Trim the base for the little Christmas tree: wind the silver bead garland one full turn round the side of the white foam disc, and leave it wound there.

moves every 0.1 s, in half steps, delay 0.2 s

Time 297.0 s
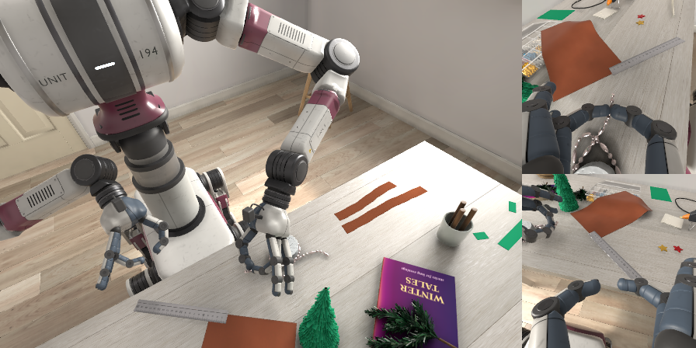C543 R426633330552557436429487431022t500480629i523601631m500519631r477601631e322614343 L479643325461560430423520560000t500511631i523417643m500494632r477418643e538584432

L456506507
L459504509
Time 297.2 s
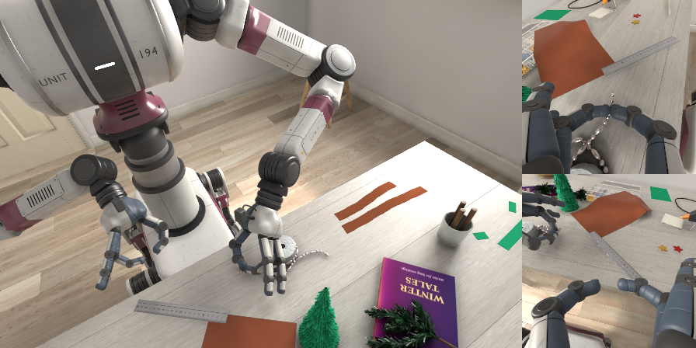C543 R426633330552557436429487431022t500480629i523601631m500519631r477601631e322614343 L474644326461560430423521560000t500511631i523416642m500494632r477417642e536588432

L466502509
L481500505
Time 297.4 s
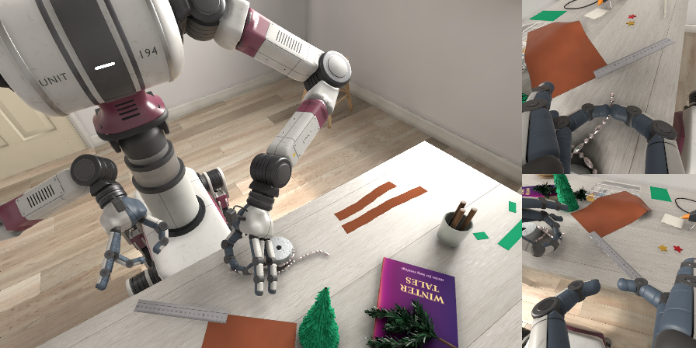C543 R426633330552557436429487431022t500480629i523601631m500519631r477601631e322614343 L470644327461560430423521560000t500511631i523416642m500494632r477416642e534591432

hold
hold
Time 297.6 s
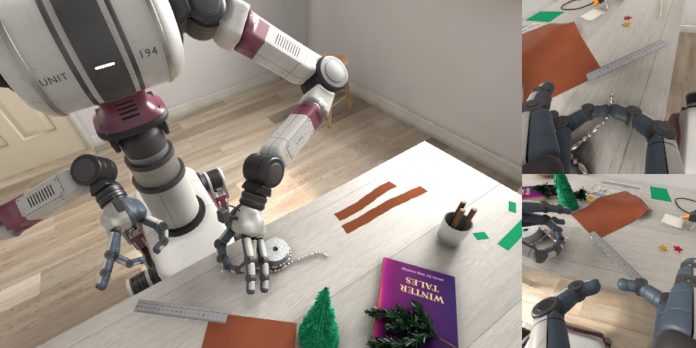C543 R426633330552557436429487431022t500480629i523601631m500519631r477601631e322614343 L467644327461560430423521560000t500511631i523416642m500494632r477416642e533592432

hold
Lt500498498i500498498m500504497r500498499
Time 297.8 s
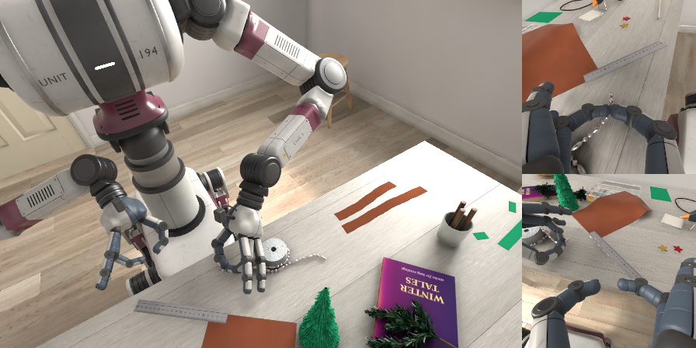C543 R426633330552557436429487431022t500480629i523601631m500519631r477601631e322614343 L466644327461560430423521560000t500511631i523416642m500494632r477416642e533593432

Lt500509503i500491494m500490503r500491495
Lt500522505i500487491m500474506r500487491
Lt500527506i500484489m500468506r500487491
Lt500523504i500488491m500475504r500489491
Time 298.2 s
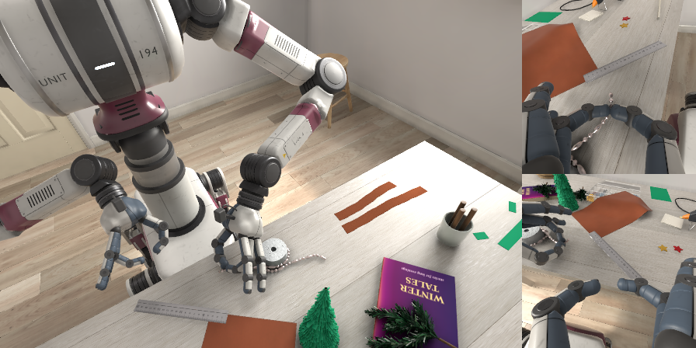C543 R426633330552557436429487431022t500480629i523601631m500519631r477601631e322614343 L466644327461560430423521560000t500512631i523414641m500494632r477414641e533592432

Lt500514502i500493495r500493495
Li500497497r500495496
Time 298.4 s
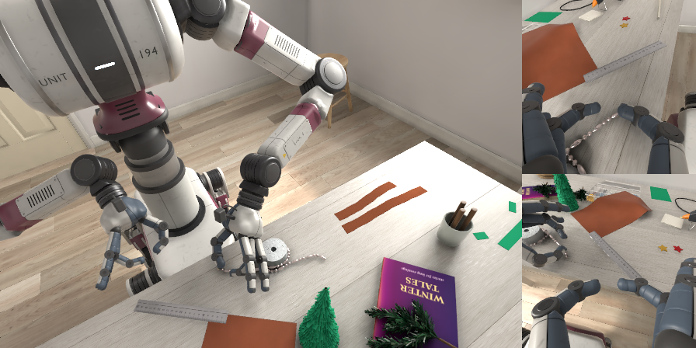C543 R426633330552557436429487431022t500480629i523601631m500519631r477601631e322614343 L466644327461560430423521560032t500525635i523405635m500475637r477405635e533592432

Li500499499
L499490502
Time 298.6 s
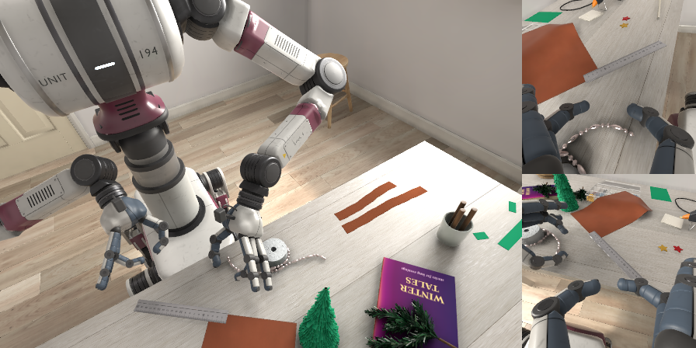C543 R426633330552557436429487431022t500480629i523601631m500519631r477601631e322614343 L466644327461560430423521560056t500537636i523398630m500463638r477398630e533592432

L501472503r500498498
L502458505
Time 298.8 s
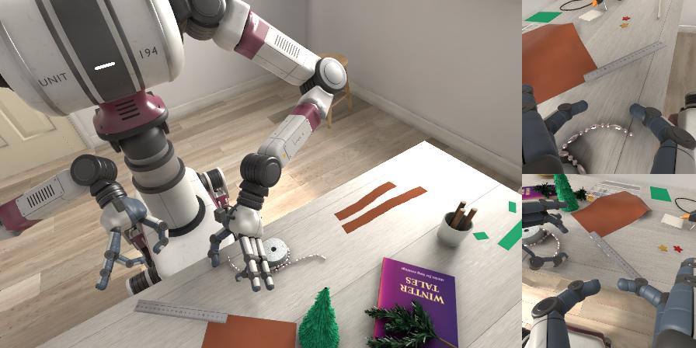C543 R426633330552557436429487431022t500480629i523601631m500519631r477601631e322614343 L466644327461560430423521560059t500539637i523398629m500462638r477399631e533592432

L502448505
L505444509502498501500
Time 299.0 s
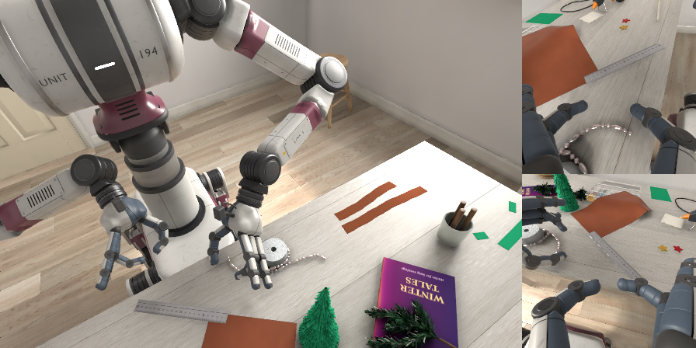C543 R426633330552557436429487431022t500480629i523601631m500519631r477601631e322614343 L467641328461560430423521560060t500540637i523398629m500462638r477399631e534590433

L508440512505496504500
L511434520507492509500
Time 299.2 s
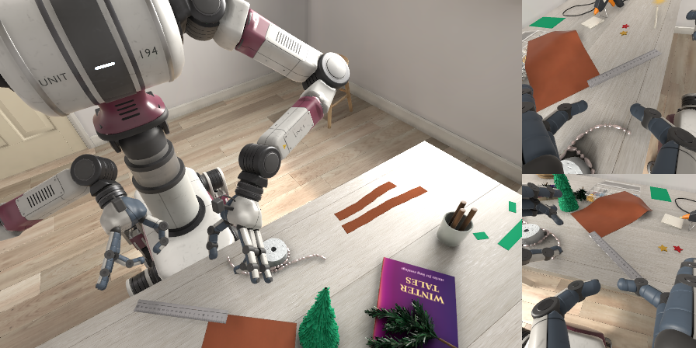C543 R426633330552557436429487431022t500480629i523601631m500519631r477601631e322614343 L467635329461560430423521560060t500539637i523398629m500462638r477399630e536588433

L515426526509488515500
L516422529511486516500r500498498
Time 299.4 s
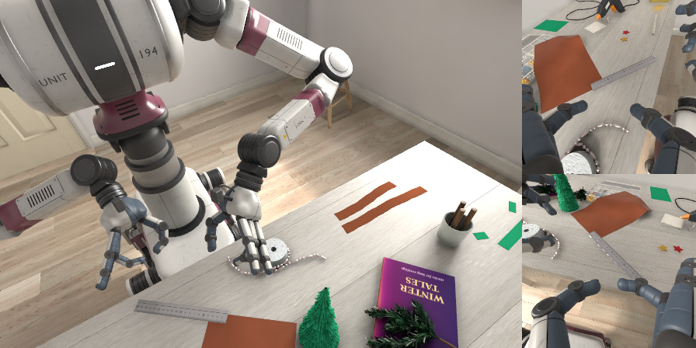C543 R426633330552557436429487431022t500480629i523601631m500519631r477601631e322614343 L467630330462560430422519559059t500539637i523398629m500462638r477399630e537586434

L516424529511486516500
L513436525510488513500
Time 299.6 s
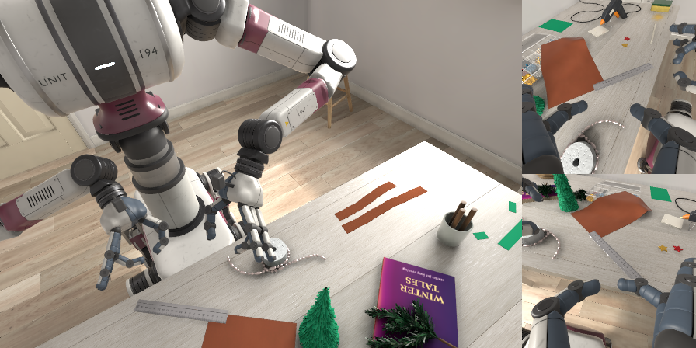C543 R426633330552557436429487431022t500480629i523601631m500519631r477601631e322614343 L469620333462561430417511555059t500539637i523398629m500462638r477399630e540579437

L509452519507492509500
L506472511504496506500
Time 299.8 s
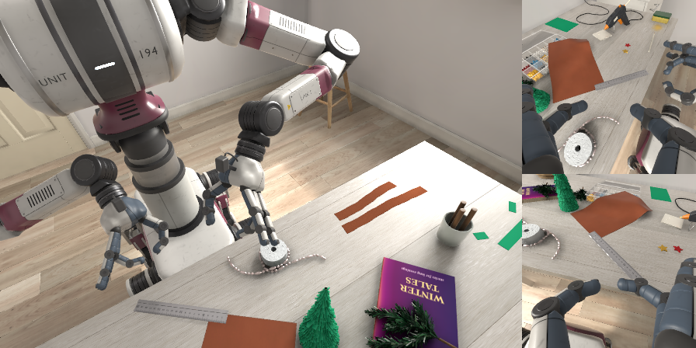C543 R426633330552557436429487431022t500480629i523601631m500519631r477601631e322614343 L471612336462561431414505551059t500539637i523398629m500462638r477399631e542575440

L503488503
hold
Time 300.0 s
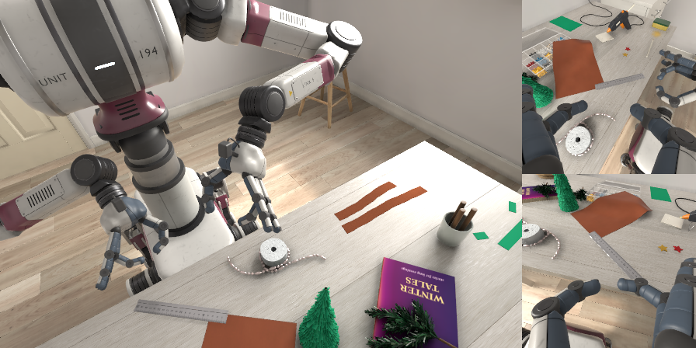C543 R426633330552557436429487431022t500480629i523601631m500519631r477601631e322614343 L472608338462562431413501549059t500539637i523398629m500462638r477399631e543572441

hold
hold
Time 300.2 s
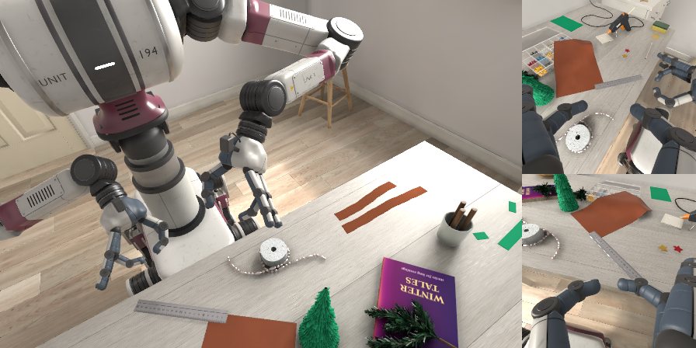C543 R426633330552557436429487431022t500480629i523601631m500519631r477601631e322614343 L472607338462562431412500548059t500539637i523398629m500462638r477399631e543572441

hold
hold
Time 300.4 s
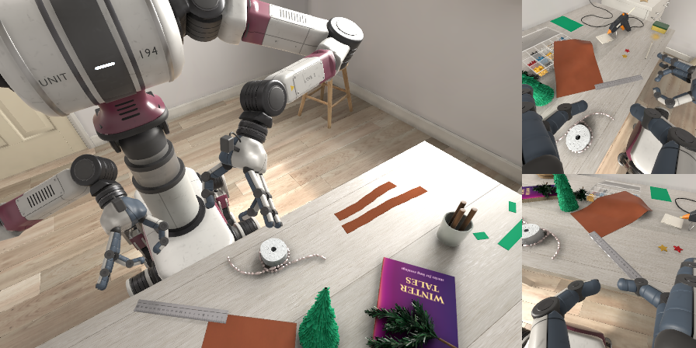C543 R426633330552557436429487431022t500480629i523601631m500519631r477601631e322614343 L472607338462562431413500548059t500539637i523398629m500462638r477399631e543572441

hold
hold
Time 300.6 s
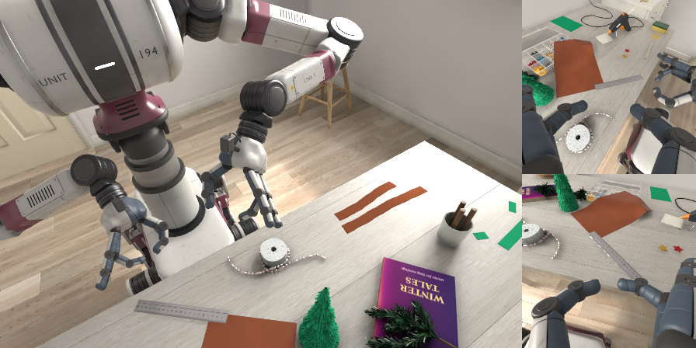C543 R426633330552557436429487431022t500480629i523601631m500519631r477601631e322614343 L472607338462562431413500548059t500539637i523398629m500462638r477399631e543572441

hold
hold
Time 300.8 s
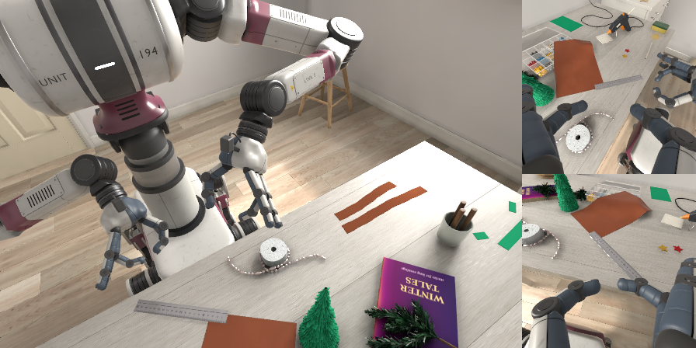C543 R426633330552557436429487431022t500480629i523601631m500519631r477601631e322614343 L472607338462562431413500549059t500539637i523398629m500462638r477399631e543572441

hold
hold
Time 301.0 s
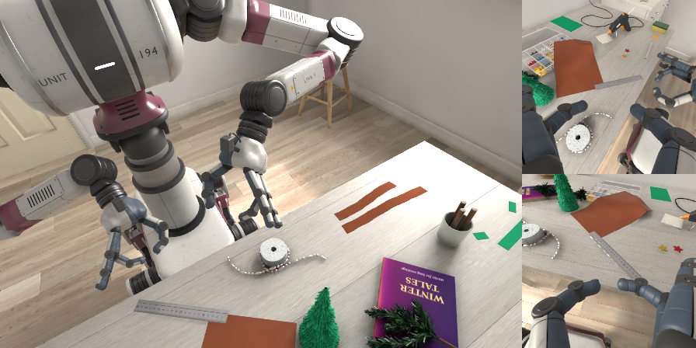C543 R426633330552557436429487431022t500480629i523601631m500519631r477601631e322614343 L472607338462562431413500549059t500539637i523398629m500462638r477399631e543572441

done
